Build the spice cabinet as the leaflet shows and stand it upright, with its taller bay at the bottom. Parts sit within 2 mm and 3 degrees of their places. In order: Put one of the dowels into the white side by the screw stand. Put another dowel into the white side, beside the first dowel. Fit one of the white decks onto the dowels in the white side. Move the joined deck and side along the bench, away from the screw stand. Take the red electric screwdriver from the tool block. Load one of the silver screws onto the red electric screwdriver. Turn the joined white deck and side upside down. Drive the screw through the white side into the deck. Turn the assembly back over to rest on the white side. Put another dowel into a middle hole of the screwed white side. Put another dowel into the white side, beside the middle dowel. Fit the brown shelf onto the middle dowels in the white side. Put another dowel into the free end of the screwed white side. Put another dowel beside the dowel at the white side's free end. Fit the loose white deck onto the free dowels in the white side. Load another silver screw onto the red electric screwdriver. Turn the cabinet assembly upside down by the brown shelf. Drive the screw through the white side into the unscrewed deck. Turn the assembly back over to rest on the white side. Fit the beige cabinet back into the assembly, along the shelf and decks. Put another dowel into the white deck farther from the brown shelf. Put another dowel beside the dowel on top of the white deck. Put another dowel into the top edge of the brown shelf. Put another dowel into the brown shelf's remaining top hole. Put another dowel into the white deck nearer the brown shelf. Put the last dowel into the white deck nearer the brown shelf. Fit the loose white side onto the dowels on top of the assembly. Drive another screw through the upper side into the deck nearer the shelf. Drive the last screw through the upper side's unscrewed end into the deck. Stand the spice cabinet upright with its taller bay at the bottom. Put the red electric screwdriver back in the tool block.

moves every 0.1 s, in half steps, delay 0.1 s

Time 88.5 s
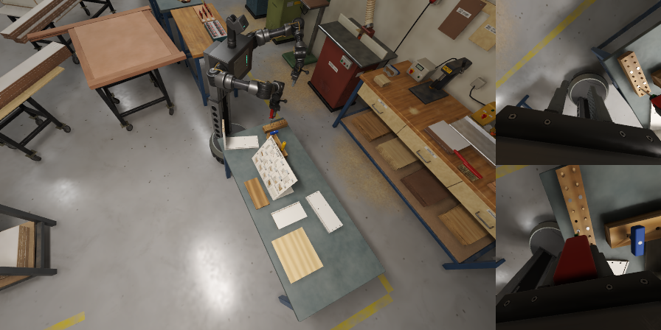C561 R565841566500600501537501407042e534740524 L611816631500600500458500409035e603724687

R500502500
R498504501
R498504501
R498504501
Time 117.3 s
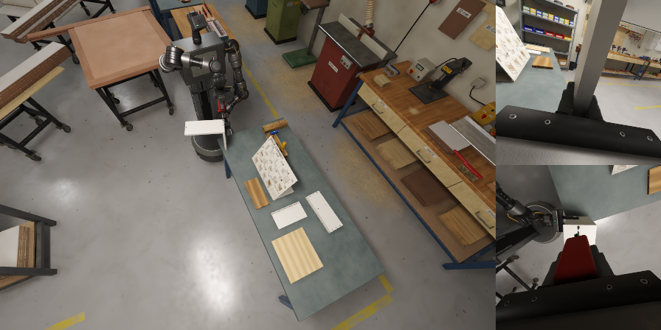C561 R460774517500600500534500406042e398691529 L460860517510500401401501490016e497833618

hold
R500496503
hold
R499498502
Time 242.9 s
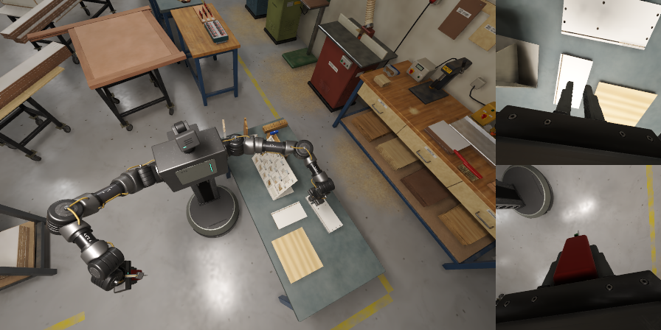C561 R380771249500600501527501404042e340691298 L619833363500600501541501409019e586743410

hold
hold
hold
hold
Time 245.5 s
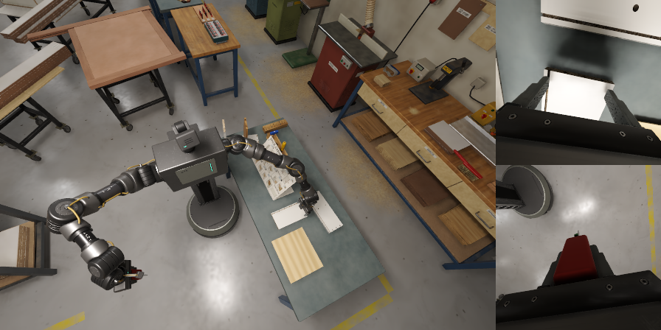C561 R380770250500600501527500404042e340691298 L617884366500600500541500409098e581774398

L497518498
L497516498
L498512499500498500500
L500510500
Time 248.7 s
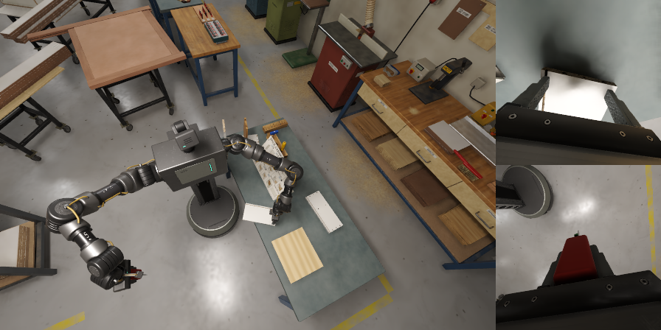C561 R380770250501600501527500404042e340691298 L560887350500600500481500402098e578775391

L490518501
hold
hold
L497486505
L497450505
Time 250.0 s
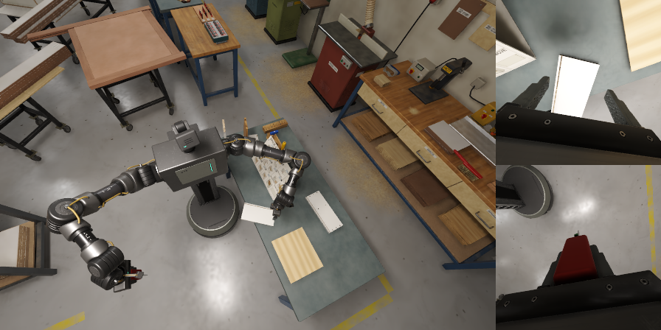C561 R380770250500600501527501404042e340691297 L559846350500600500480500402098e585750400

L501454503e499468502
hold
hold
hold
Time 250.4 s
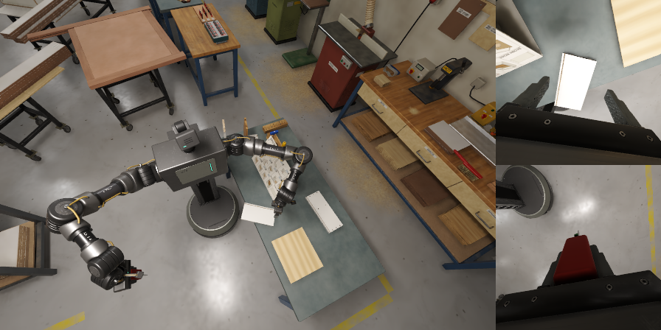C561 R380770250500600501527500404042e340691298 L559838350500600500481500402098e585746400

hold
hold
B497500503
B488500511
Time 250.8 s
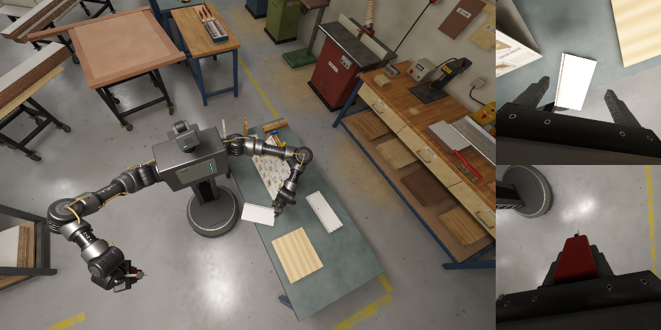C561 R380770250500600501527500404042e340691298 L559838350500600500480500402098e585746401

B475499524
R502494508 L499498509 B462499537
L500496514 B451498547
L500496514 B442497554
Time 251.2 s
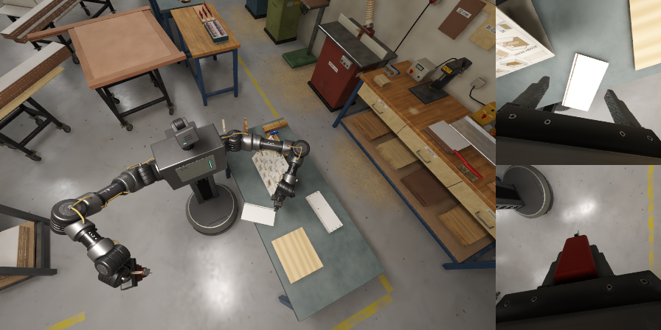C561 R390771258500600501536501407042e345691302 L558838376499600501490501400098e578746429

B436497561
R499498502 B433496564
B435496563
B437496561
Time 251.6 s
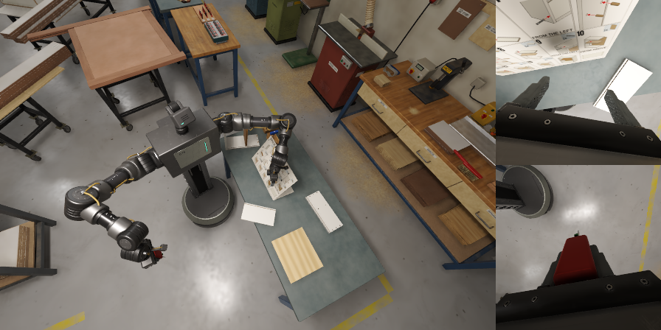C561 R403770277500600501551500414042e353691313 L550838420500600500506500400098e559746481

L500500500 B443497553
R499498498 B452498545
B463498536
R500502493 L501500492 B475499524
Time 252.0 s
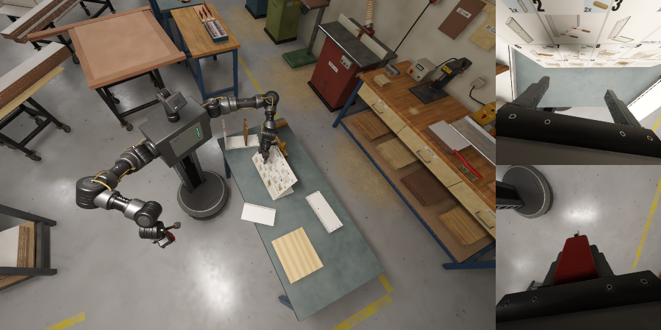C561 R412769295500600500563500422042e357691322 L536838458500600499521500402098e538746517

R502504492 L503502491
R502504492 B498500493
B501500479
L501502494 B500500462
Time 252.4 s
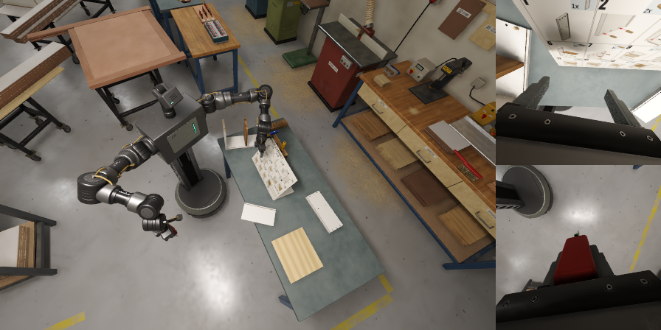C561 R411770298500600501564500423042e353691325 L533838462500600500522500402098e537746517

R493496500 L496498498 B500500447
R488494504 B500500436
L494496499 B500500430
B500500430
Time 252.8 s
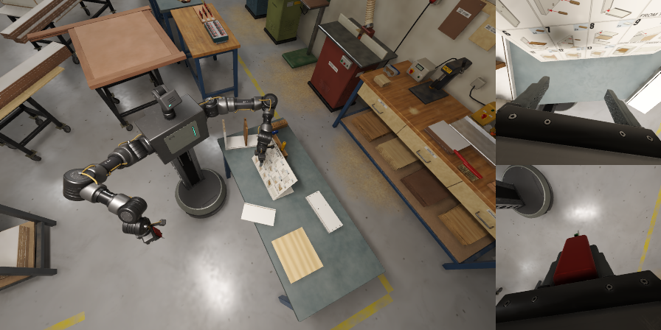C561 R384770296500600501551500414042e330691332 L532838439500600500507500400098e544746489

L501500499500502500500 B500500435
B500500446
B500500459
B500500476
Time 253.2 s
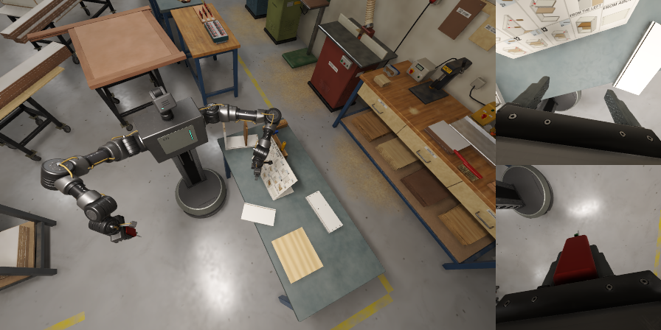C561 R353770299501600501534501406042e310691343 L525838411500600500487500401098e547746463

R505496504 L502500504
L504502505500498500500
hold
hold
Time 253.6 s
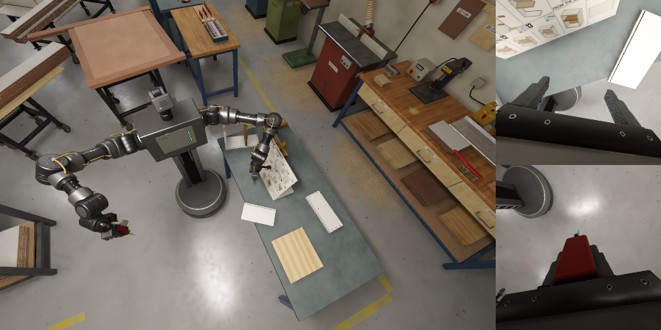C561 R352770299500600501533500406042e309691344 L524838410500600500486500401098e547746461

hold
R497498500
hold
hold
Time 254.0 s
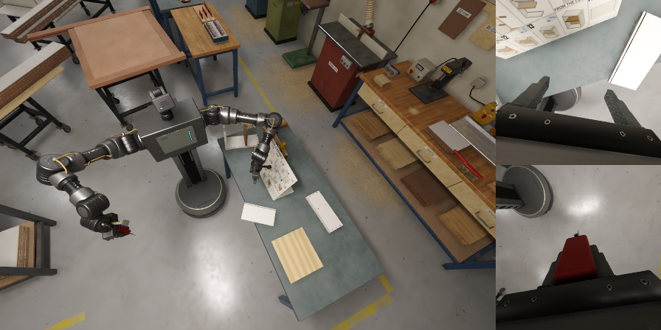C561 R352770299500600501533500406042e309691344 L524838410500600500486500401098e547746461

hold
L500508483496512495500
L499516463491526489500
L497524444487540484500
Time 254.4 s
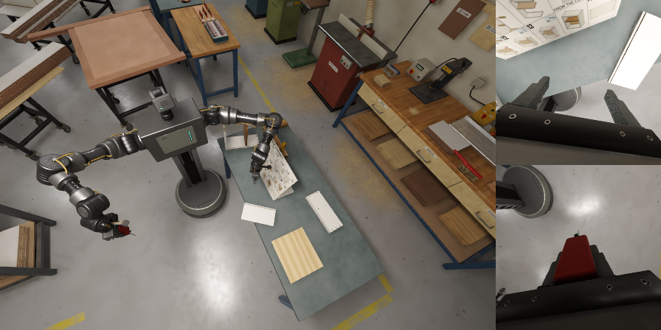C561 R352770299500600501533500406042e309691344 L525839408502600499482499402098e546747459

L499528436485548480500
L499530428483552476500
L497530427482550477500
L497532427482550477500
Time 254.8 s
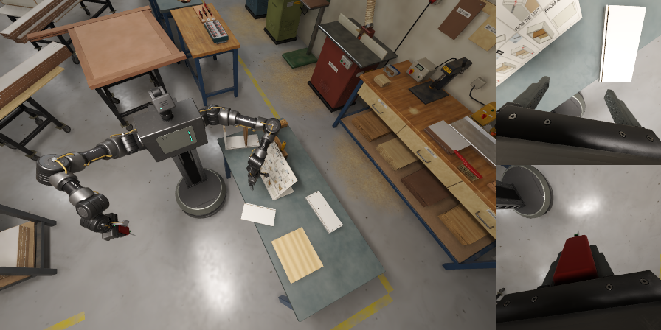C561 R352770299500600501533500406042e309691344 L524844395513598486450494413098e545751450

L494534428483552476500e486526464
L490538430485550472500
L483542430486550468500
L477550432488546465500
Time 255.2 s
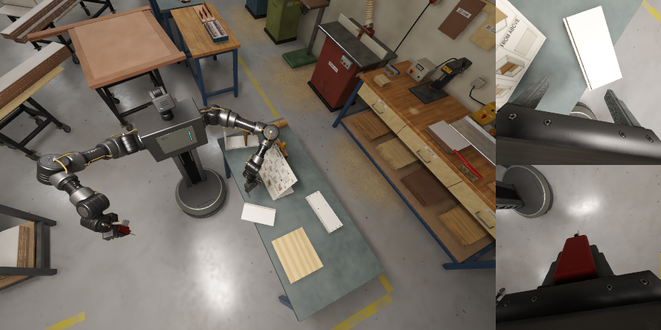C561 R352770299500600501533500406042e309691344 L523851381522593470423497436098e542757442

L471554433488544462494
L465560439489542460500
L460564442491540457482
L451566451493538454500e441560424
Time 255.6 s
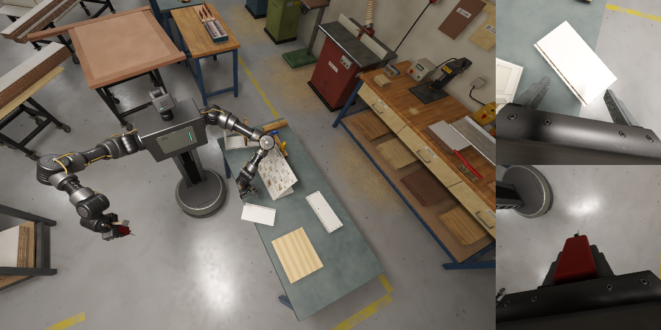C561 R352770299500600501533500406042e309691344 L517862368534583455409516461085e535769431

L442568457496536453486
L431570469500534451500
L423574478502530448488
L416570488503528446500
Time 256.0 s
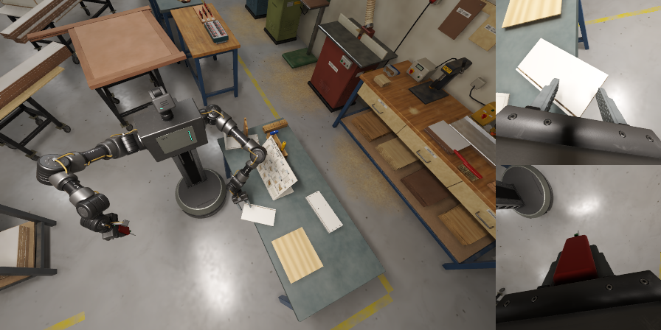C561 R352770299500600501533500406042e309691344 L505876360546569445412545482059e518782414

L413564495503526446491
L411556506503522446500
L415546514502518445500
L436534519503512443500
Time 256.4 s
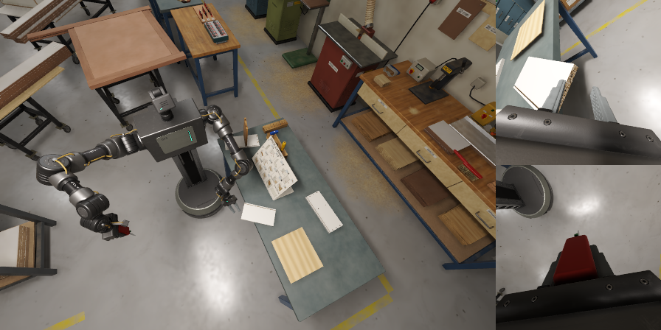C561 R352770299500600501533501406042e309691344 L488889359559551438433574497045e494802408

L462524520504506442500
L505508521503496443500
L538498519503488443500
L563488518502484448500
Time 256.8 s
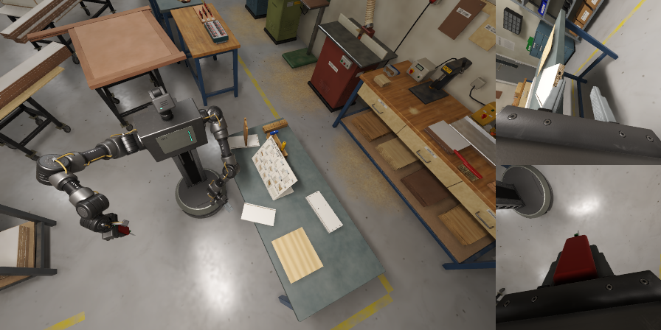C561 R352770299500600501533500406042e309691344 L485892363575523438471596500045e478816413

L565486516502482452500
L557486513502484462500
L540490509501488474500
L521494505500494486500
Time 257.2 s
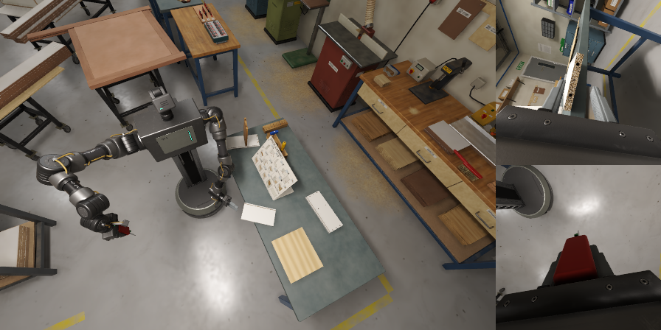C561 R352770299500600501533500406042e309691344 L496890366585502447498600500045e470821417

hold
hold
hold
L521500488
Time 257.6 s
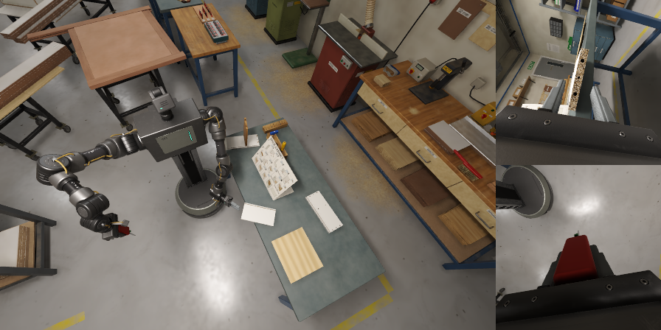C561 R352770299500600501533500406042e309691344 L497890366585500448500600500045e469822417

L540500477499500502493
L553498469
L549500471500500503483
L544500472
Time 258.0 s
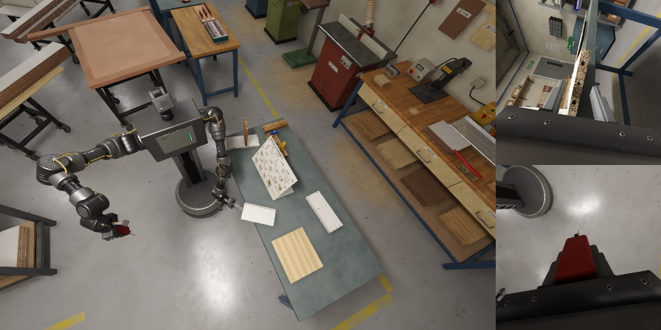C561 R352770299500600501533500406042e309691344 L507889360585500448499600500028e470820415

L535500478
L521500488
L510498497500500500500
L502500501
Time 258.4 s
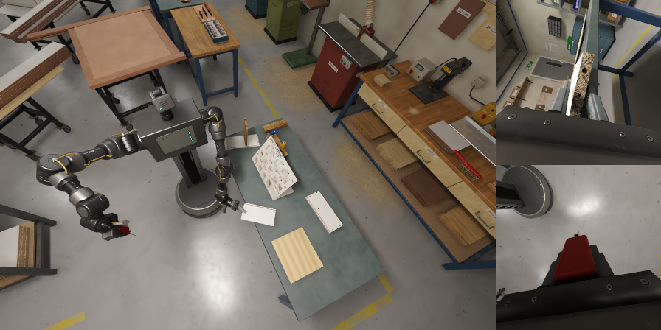C561 R352770299500600501533500406042e309691344 L511889357585500448499600500028e469820414

hold
L500500500
hold
L501500498500500500496
L507500497
L511500495
L511500495501500498500
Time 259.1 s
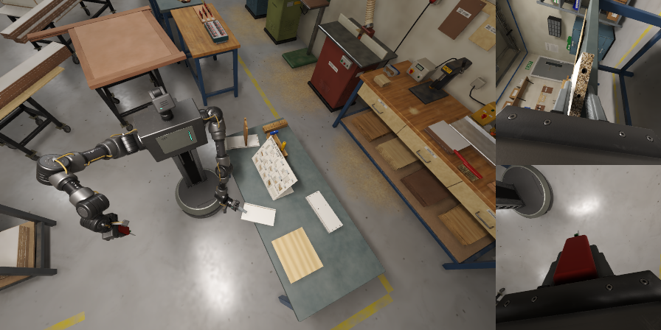C561 R352770299500600501533500406042e309691344 L511889357585500448499600500024e469820415

L509500494
hold
hold
L499500502500500500476
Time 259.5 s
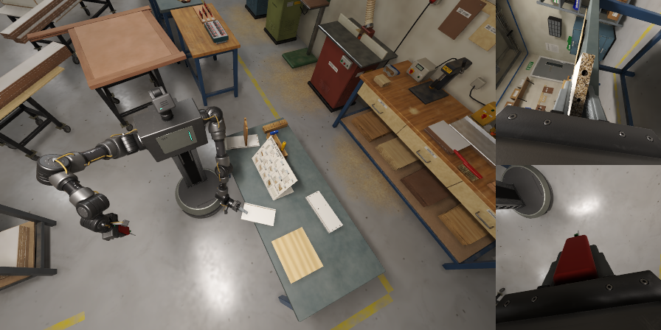C561 R352770299500600501533500406042e309691344 L513890356585500448500600500024e468820415

hold
hold
hold
hold
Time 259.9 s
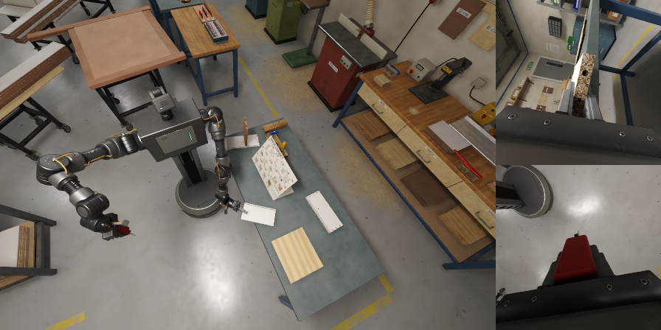C561 R352770299500600501533500406042e309691344 L513889356585500448500600500016e468820415

hold
L502474501
L502448501
L502424497498502499500
L501422496493504500500
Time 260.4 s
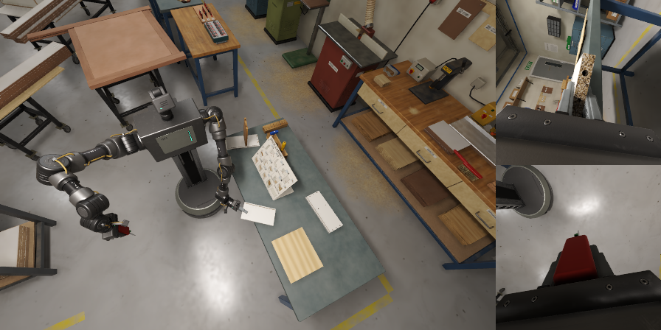C561 R352770299500600501533501406042e309691344 L512884356585502448499600501016e479814411

L499430492478510504500
L496444485464518509500
L491456481454526514500
L489462480451528517500
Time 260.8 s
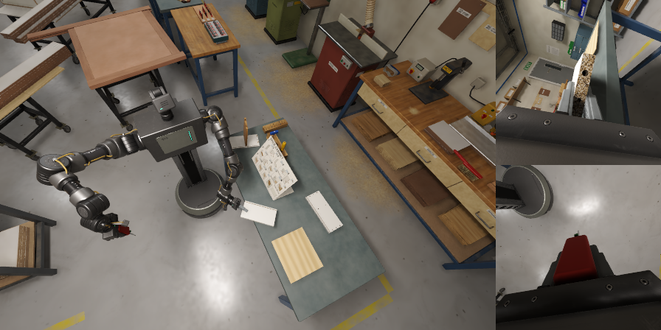C561 R352770299500600501533500406042e309691344 L512872354580498440492599485016e489807409

L491464481450528516500
L490462483449528518500
L490462483449528518500
L489464485454526517500
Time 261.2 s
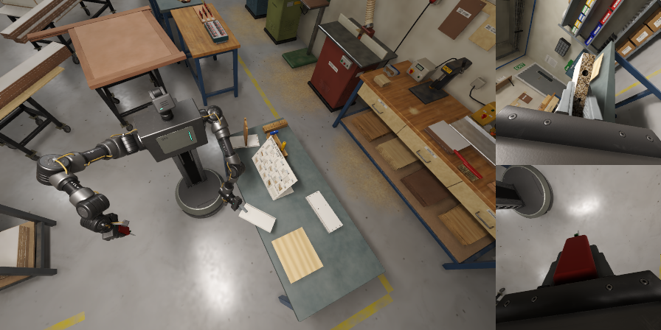C561 R352770299500600501533501406042e309691344 L510865350568485428473586457016e490802406

L492476490469516510500
hold
hold
hold
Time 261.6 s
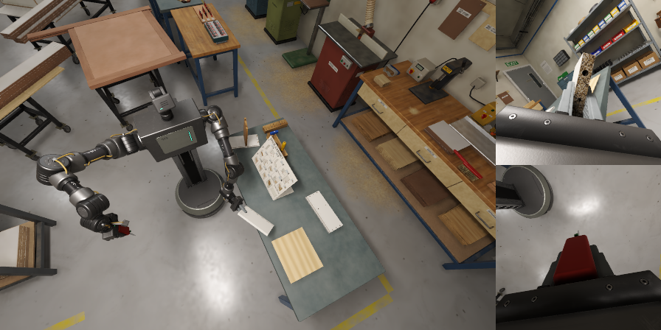C561 R352770299500600501533501406042e309691344 L508862348562477425462575446016e488803405

hold
L500474497500500510500
L500450493502502526500
L503424485501504540500
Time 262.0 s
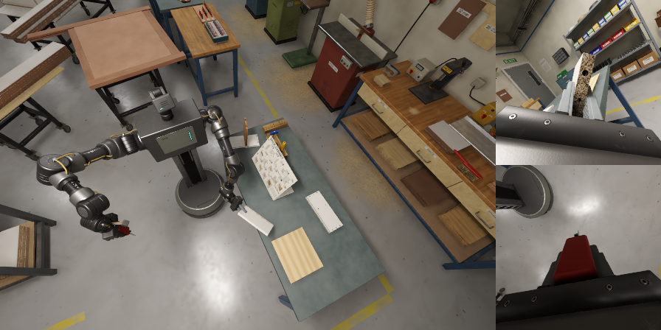C561 R352770299500600501533501406042e309691344 L508858348564484425456572447016e493797404

L501414484503504548500
L501406481502504553500
L498402482501506554500
L497402481501506554500
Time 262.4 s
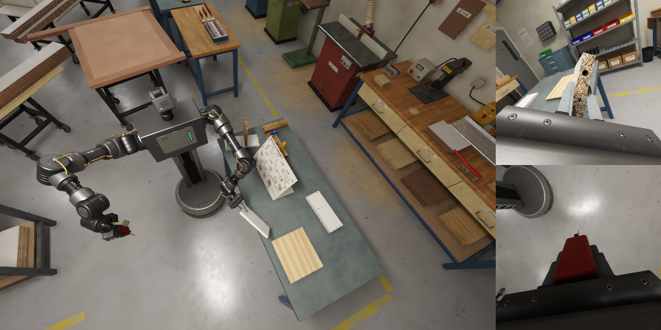C561 R352770299500600501533501406042e309691344 L508841344563510423431553451016e511775404

L495402482502504553500
L495402482504504554500
L494402484503506556500
L493400483501506554500e561416567
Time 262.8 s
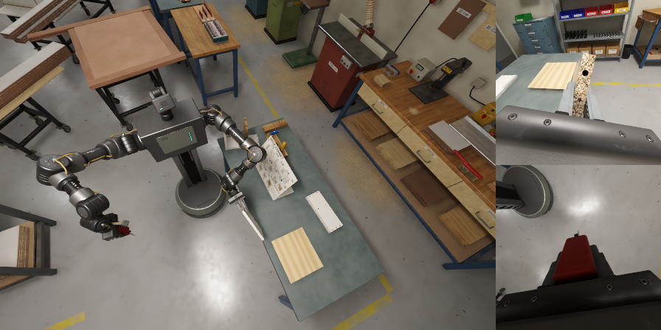C561 R352770299500600501533501406042e309691344 L507823341551536422414524455016e525753413

L490400483501504554500e553438571
L490400483503504556500e543440567
L488398482503506556500
L490398483501504554500
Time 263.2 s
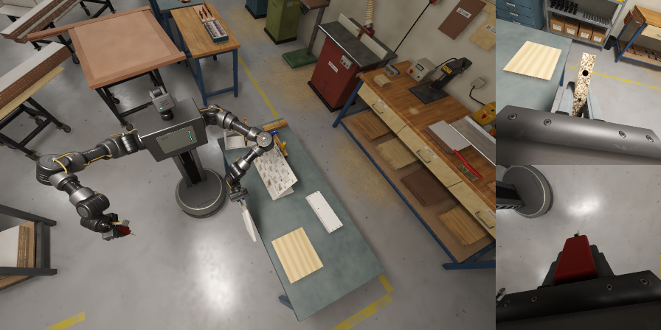C561 R352770299500600501533501406042e309691344 L505805337530555422409491459016e534740426

L490394483501504554500
L489396485503504556500
L490396483503504556500
L490402483500504552500
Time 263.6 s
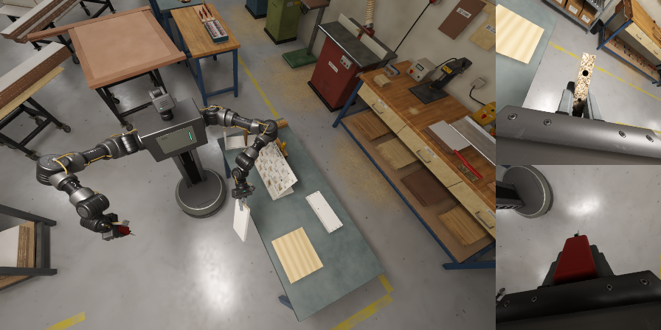C561 R352770299500600501533500406042e309691344 L503785334504565424418458460016e538731436

L491410484501502547500e506476526
L494428488501502537500e503480517
L493446493500502527500
L497472498500500514500
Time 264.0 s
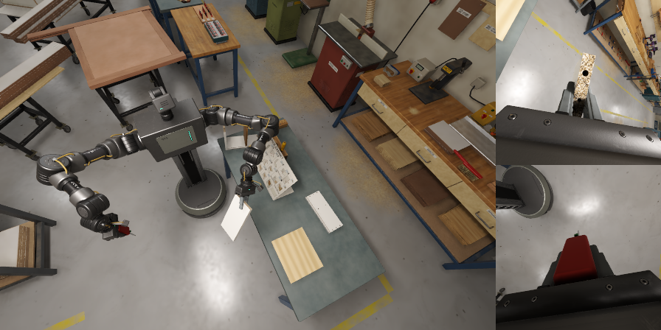C561 R352770299500600501533501406042e309691344 L501770331483565426432438461016e538727439

hold
L502496501
L499496502496500502500
hold
